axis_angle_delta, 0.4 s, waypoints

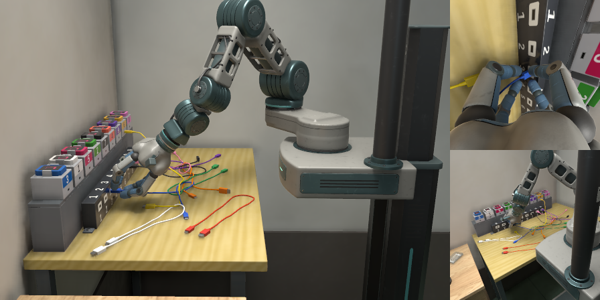R 588 111 55, 71 1 -71, 51 -70 50, 25, tips 0 -22 158, 22 0 157, 0 22 158, -22 0 157. Base. Camera 267 1257 479, 5 -96 -27, -100 -5 0

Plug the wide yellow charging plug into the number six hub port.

position: -4.1 -0.1 3.2; gripper: 2.6; thumb: 0.0 0.0 0.1; index: -0.1 0.0 0.0; middle: 0.0 0.0 0.0; ring: 0.0 0.0 0.0
base: 0.0 0.0 0.0
